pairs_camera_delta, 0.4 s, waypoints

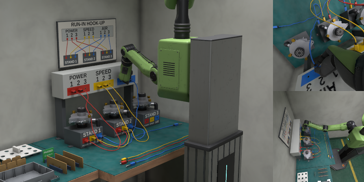R -45 -65 2513, 10 28 96, -34 91 -23, 0, tips 17 37 123, 16 58 125, 6 45 63, -10 43 56. Base. Camera 733, -1 -98 -21

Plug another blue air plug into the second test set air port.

position x=-6 y=-5 z=+5 rotation rx=+0.3 ry=-0.3 rz=+0.8 grip=+1 thumb thumb_x=+5 thumb_y=+35 thumb_z=-19 index index_x=+7 index_y=-36 index_z=-22 middle middle_x=+0 middle_y=+0 middle_z=+0 ring ring_x=+0 ring_y=+0 ring_z=+0 | base forward=+0 left=+0 turn_left=+0.1
